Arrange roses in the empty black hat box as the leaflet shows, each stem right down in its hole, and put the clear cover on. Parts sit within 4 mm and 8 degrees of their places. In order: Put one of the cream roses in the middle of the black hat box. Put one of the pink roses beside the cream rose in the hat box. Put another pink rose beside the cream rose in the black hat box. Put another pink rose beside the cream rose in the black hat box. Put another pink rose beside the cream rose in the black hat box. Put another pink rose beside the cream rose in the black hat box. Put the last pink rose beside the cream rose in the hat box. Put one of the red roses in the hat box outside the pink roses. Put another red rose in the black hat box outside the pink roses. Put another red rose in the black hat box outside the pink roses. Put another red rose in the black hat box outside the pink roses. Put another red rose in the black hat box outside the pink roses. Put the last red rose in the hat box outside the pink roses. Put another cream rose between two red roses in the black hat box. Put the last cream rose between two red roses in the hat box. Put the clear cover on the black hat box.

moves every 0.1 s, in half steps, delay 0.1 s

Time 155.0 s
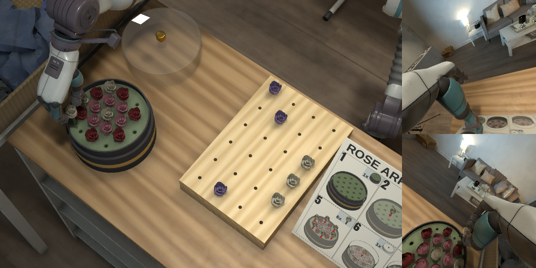C563 R421813426499600501448500415015t521533653i523582655m509556578e501785536 L600787324500600500530500595119t521513652i530370654m506370654e693809362

R506538501
R502540500
R500540500
R500538500
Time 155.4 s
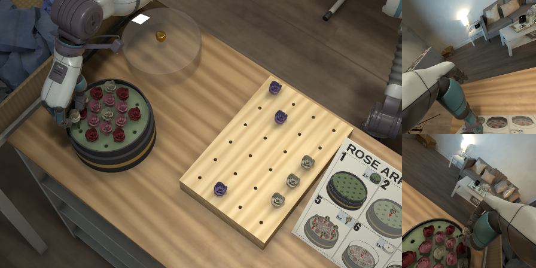C563 R422820426499600501448500415015t521533653i523582655m509556578e500792537 L600787324500600500530500595119t521513652i530370654m506370654e693809362

R500534500
R500528500
R500516500
hold
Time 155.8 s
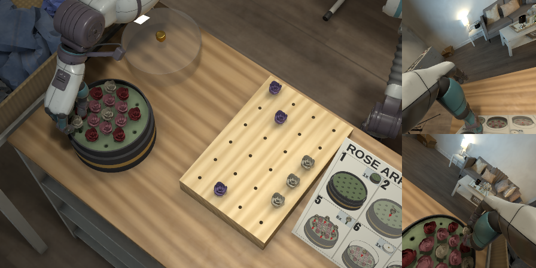C563 R422826426499600501448500415015t521533653i523582655m509556578e501796537 L600787324500600500530500595119t521513652i530370654m506370654e693809362

hold
Rt503511498i501491498
hold
Rt501505499i500495499
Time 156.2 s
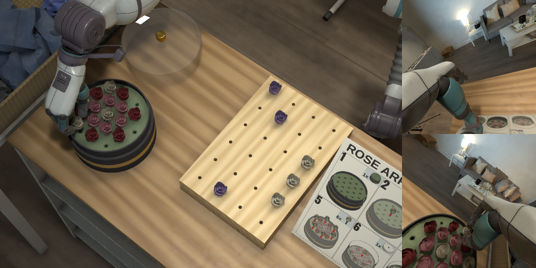C563 R422826426499600501448500415015t522533653i523582655m509556578e501796537 L600787324500600500530500595119t521513652i530370654m506370654e693809362

Rt499500500i500499500
R500498500t499499500i501500500
Ri500501500
Rt500499500
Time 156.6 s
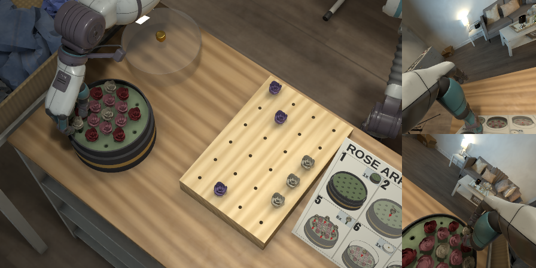C563 R422826426499600501448500415017t521531654i523583655m509556578e501796537 L600787324500600500530500595119t521513652i530370654m506370654e693809362

Ri500501500
Rt500495500i500505500m500500501
Rt500493500i499508500m500499506
R508490497m500498509
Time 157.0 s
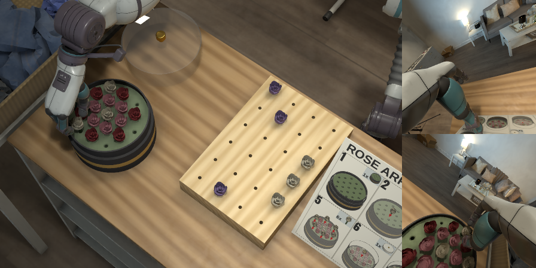C563 R422826426499600501448500415022t521528654i523587655m509555579e501796537 L600787324500600500530500595119t521513652i530370654m506370654e693809362

R519472492m500498509
R544466484500492500500m500500507
R573474472500480500500m500501505e501512506
R593492464500468500500
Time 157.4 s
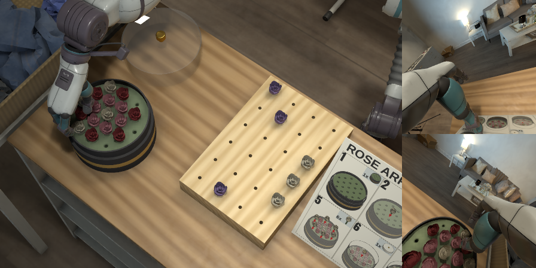C563 R428821424499600501450500413028t521524654i522592655m509554590e501797538 L600787324500600500530500595119t521513652i530370654m506370654e693809362

R600500460500462498500
R600502460500458498500m500500501
R602502462500458498500
R602502462500458498500
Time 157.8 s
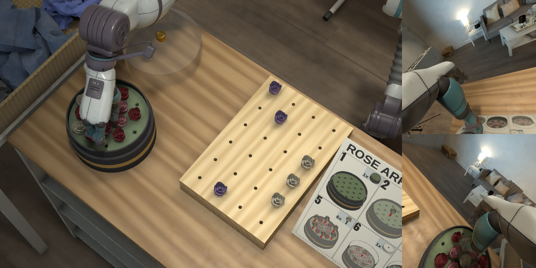C563 R447821416498600501474500403029t521524654i522592655m509554592e501799538 L600787324500600500530500595119t521513652i530370654m506370654e693809362

R602502462500456498500
R600502462500456498500
R600504462498458498500
R600506462498458498500
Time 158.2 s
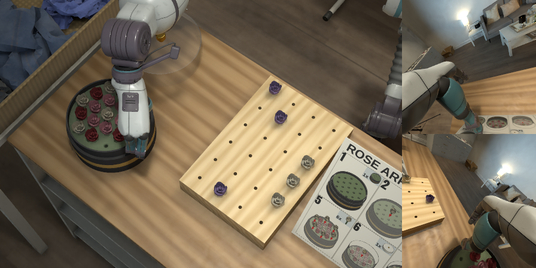C563 R467821409498600501504501400029t521524654i522592655m509554593e501794537 L600787324500600500530500595119t521513652i530370654m506370654e693809362

R600508462500458498500
R600510460500460498500
R604512461500466498500
R606514459498478498500
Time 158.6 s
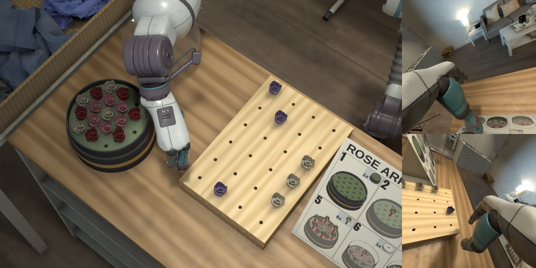C563 R487823402498600501531501405029t521524654i522592655m509554593e501779534 L600787324500600500530500595119t521513652i530370654m506370654e693809362

R610516457498490498500
R614518458
R616518456
R614518456
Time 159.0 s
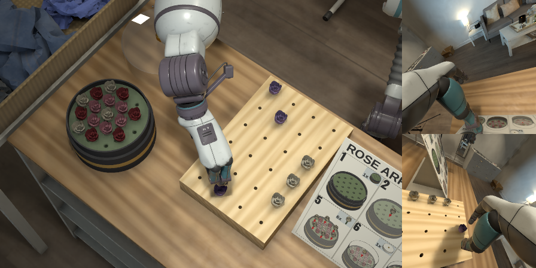C563 R509827394498600501538501407029t521524654i522592655m509554593e502768528 L600787324500600500530500595119t521513652i530370654m506370654e693809362

R614518456
R610520457
R602518460
R577514470
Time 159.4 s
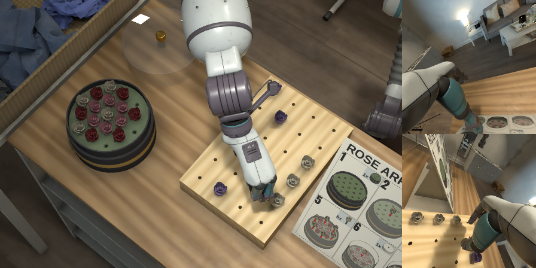C563 R532831385499600501537502407029t521524654i522592655m509554593e504755517 L600787324500600500530500595119t521513652i530370654m506370654e693809362

R539512485
R510510497
R498508500
R498504500
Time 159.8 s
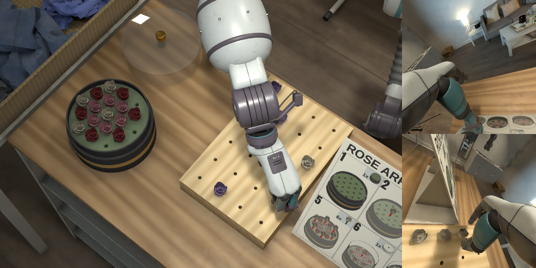C563 R539833382499600500537501407029t521524654i522592655m509554593e505752514 L600787324500600500530500595119t521513652i530370654m506370654e693809362

hold
hold
R500500500
hold
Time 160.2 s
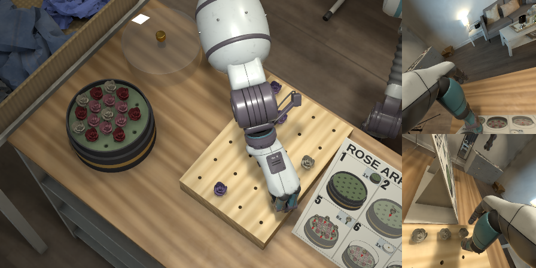C563 R539833382499600500537500407029t521524654i522592655m509554593e505752514 L600787324500600500530500595119t521513652i530370654m506370654e693809362

R500504500t500503500i500497500
R500518500t500506500i500494500
R500532500i500494500
R500536500t500505500i501494500
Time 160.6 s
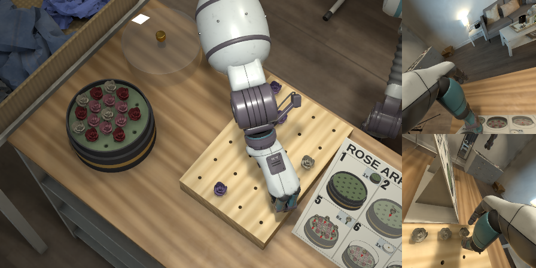C563 R539836382499600500537500407021t521529654i522587655m509554593e505753513 L600787324500600500530500595119t521513652i530370654m506370654e693809362

R500530500t500505500i501494500
R500516500t500505500i501494500
R500506500t500505500i500497500
R500502500t500503499i500496499
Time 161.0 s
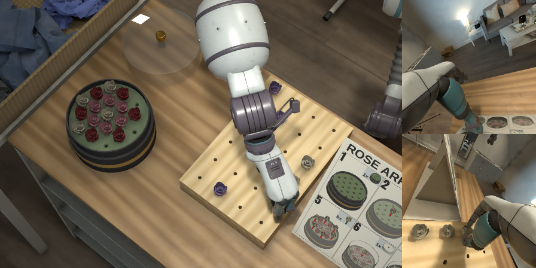C563 R539840382499600500537500407016t521532654i523583655m509554593e504754512 L600787324500600500530500595119t521513652i530370654m506370654e693809362

Rt501507498i501492498m500500497
Rt501510497i502488497m500499496
Rm500500496
Rt501511497i502488497m500500496
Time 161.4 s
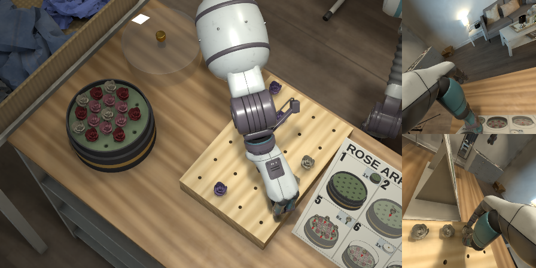C563 R539840382499600500537500407014t521533653i523582655m509554589e504754512 L600787324500600500530500595119t521513652i530370654m506370654e693809362

R500488500t501511498m500500496
R500466500m500500496
R500434500
R500406502m500500496
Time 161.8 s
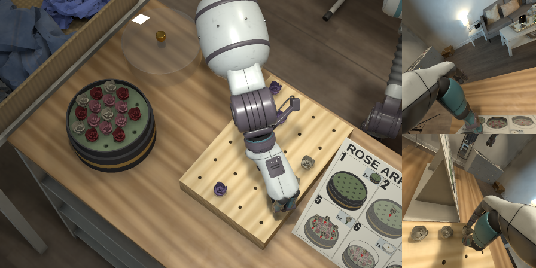C563 R539834382499600500537500407014t521533653i523581655m509554584e505753514 L600787324500600500530500595119t521513652i530370654m506370654e693809362

R490398505500510500500
R473404510500524498500m500500496e515468533
R450426518500534498500
R430446524500538500500m500501498
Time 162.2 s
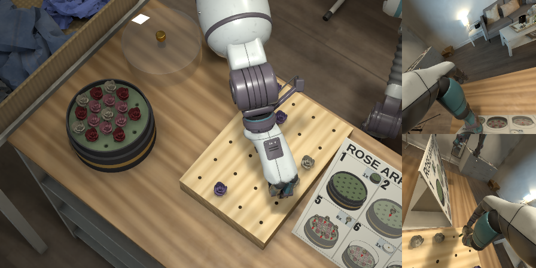C563 R534816384500600500525500403014t521533653i523581655m509554580e507748521 L600787324500600500530500595119t521513652i530370654m506370654e693809362

R415468529502540500500
R407480530502540500500
R405492532502540500500e505504541
R407498532500540502500e507502539
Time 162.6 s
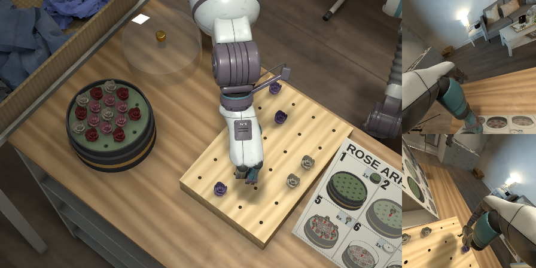C563 R516811390501600500497500400015t521533653i523581655m509555579e507750530 L600787324500600500530500595119t521513652i530370654m506370654e693809362

R407500532500540502500
R405500532502540502500
R405502532502540502500
R405502532502540502500
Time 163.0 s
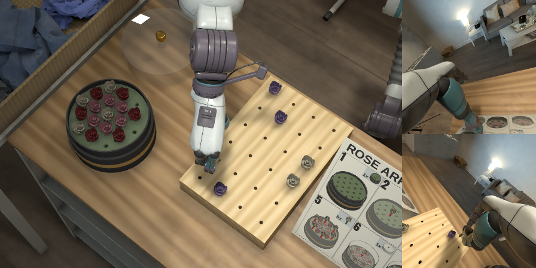C563 R498810396501600500470500405015t521533653i523581655m509555579e509751536 L600787324500600500530500595119t521513652i530370654m506370654e693809362

R405502532502538502500e511480513
R401500532502534502500e509480509
R399502534502524502500e503498510
R392502537500512502500e495520512
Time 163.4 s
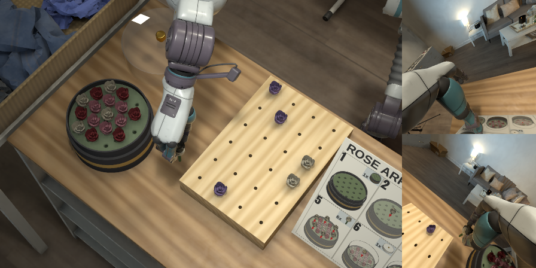C563 R478810402500600500449500414015t521533653i523581655m509555579e510749539 L600787324500600500530500595119t521513652i530370654m506370654e693809362

R388504539
R386502538
R390502537
R390502537502502502500
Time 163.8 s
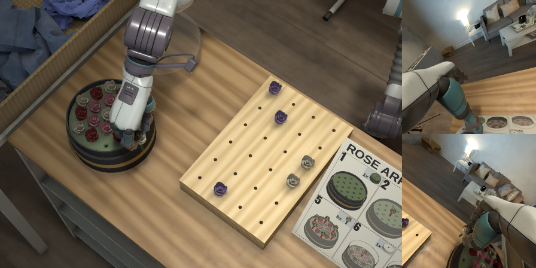C563 R456810410500600500448500415015t521533653i523581655m509555579e507758541 L600787324500600500530500595119t521513652i530370654m506370654e693809362

R399502534e489524487
R413502529e491518487
R440504521e493514489
R471510510e496510496
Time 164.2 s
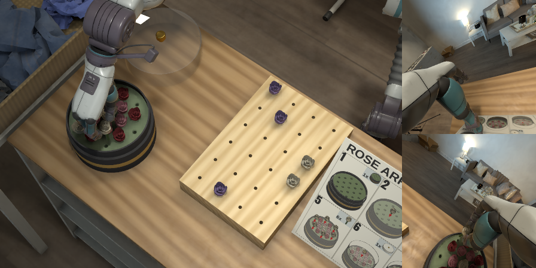C563 R439811416501600500447500415015t521533653i523581655m509555579e505763539 L600787324500600500530500595119t521513652i530370654m506370654e693809362

R494512503
R502508498
Rt502511497i501489497m500501500
R500500500
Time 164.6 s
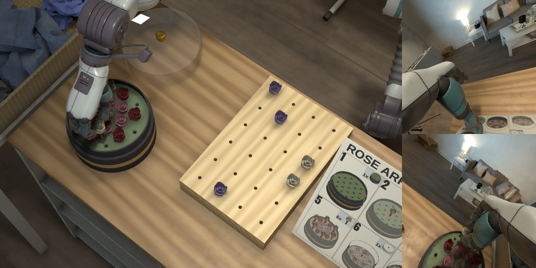C563 R438813416500600500447500415015t521533653i523581655m509555579e505763539 L600787324500600500530500595119t521513652i530370654m506370654e693809362

hold
R500502500
R502512500
R504524500
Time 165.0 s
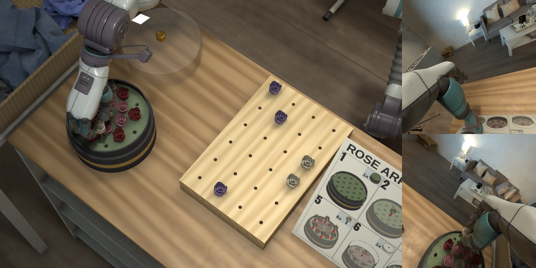C563 R438813416500600500447500415015t522533653i523581655m509556579e505764539 L600787324500600500530500595119t521513652i530370654m506370654e693809362

R502536500
R500540500
R500542500
R502538500
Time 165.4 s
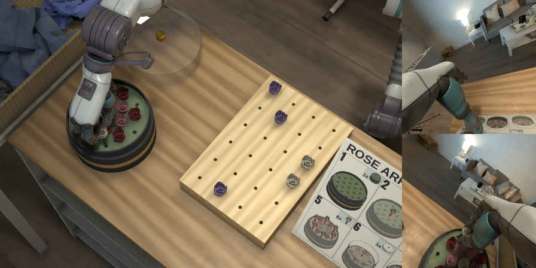C563 R438821416500600500447500415015t522533653i523581655m509556579e504767540 L600787324500600500530500595119t521513652i530370654m506370654e693809362

R500532500
R500526500
R500518500
hold
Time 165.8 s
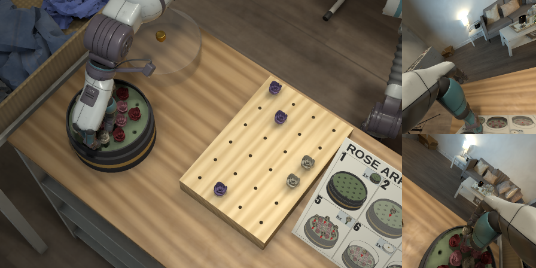C563 R438826416500600500447500415015t522533653i523581655m509556579e504769540 L600787324500600500530500595119t521513652i530370654m506370654e693809362

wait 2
R500498500t501506499i501494499
R500498500t500501500i500499500
R500498500t500499500i500501500
hold
Rt500499500i500501500
Rt500499500
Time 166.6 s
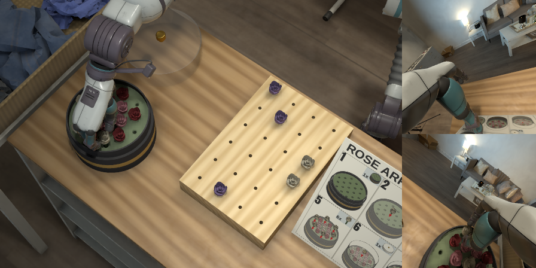C563 R438826416500600500447500415018t522531653i523583655m509556579e504769540 L600787324500600500530500595119t521513652i530370654m506370654e693809362

Rt500495500i499505500m500500501
R502498500t500492500i499508500m500499506
R510482499t500494500m500498509
R525468494500498500500t500498500m500498509
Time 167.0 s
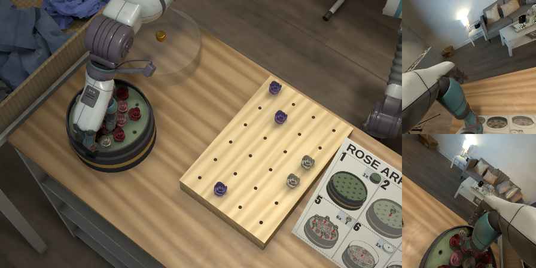C563 R439825416500600500447500415028t522524653i522590655m509554585e504769540 L600787324500600500530500595119t521513652i530370654m506370654e693809362

R557468487500496500500m500500507e511462509
R588482481500496500500m500501505
R606492479500494500500
R610500477500492500500
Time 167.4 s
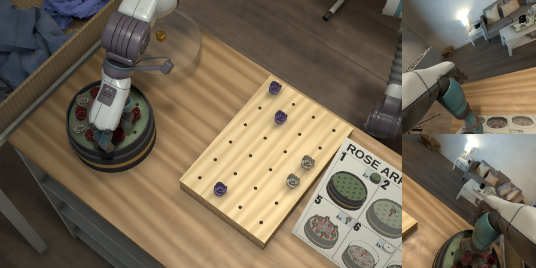C563 R454821413499600500450500414028t522524653i522592655m509555592e507761543 L600787324500600500530500595119t521513652i530370654m506370654e693809362

R610504477500490498500
R610506477500492498500e512470505
R610506477500492498500e510472501
R612506477500492498500e508476497
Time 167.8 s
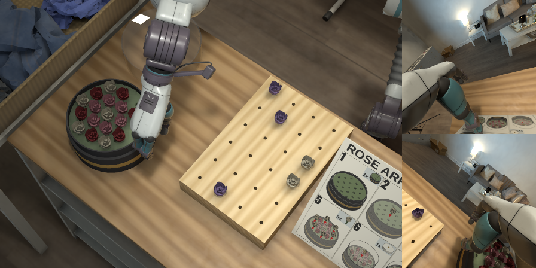C563 R476822409499600501454500411028t522524653i522592655m509555592e509754544 L600787324500600500530500595119t521513652i530370654m506370654e693809362

R612508475500490498500e503488494
R610512475500490498500e501488490
R608514477498492498500e499490484
R608516477498492498500e498492482
